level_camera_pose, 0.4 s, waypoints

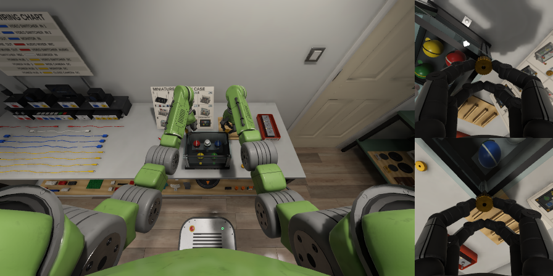R 132 654 522, 0 100 0, -77 0 64, 20, tips 18 -17 147, 18 19 147, -18 6 142, -18 -5 142. L -107 655 518, 0 100 0, -55 0 83, 21, tips 18 17 146, 18 -19 146, -18 -6 142, -18 6 142. Base. Head 0 55. Camera 823, 0 82 57, 100 0 0
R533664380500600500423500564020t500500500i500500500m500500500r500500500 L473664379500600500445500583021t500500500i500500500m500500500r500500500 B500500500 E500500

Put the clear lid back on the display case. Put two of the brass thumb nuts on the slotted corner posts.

R534664378500600500475500597005t500517493i500475490m500489495r500511494 L474664377500600500504500600006t500484493i500523490m500509495r500491495 E499500
